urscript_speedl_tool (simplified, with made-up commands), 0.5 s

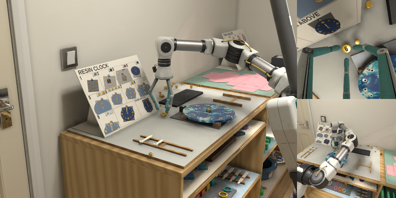R 71 532 1545, 0 100 0, 100 0 3, 40, tips 0 -26 199, 23 13 199, -23 13 199. Base. Camera 1418, 0 30 95, 100 0 0

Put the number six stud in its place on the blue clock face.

speedl(in_tool([0.000, -0.001, 0.000, 0.00, 0.01, -0.71]), a=5)
rq_move(197)
set_thumb([0.000, 0.000, 0.000])
set_index([0.000, 0.000, 0.000])
set_middle([0.000, 0.000, 0.000])
set_base([0.000, 0.000, 0.000])
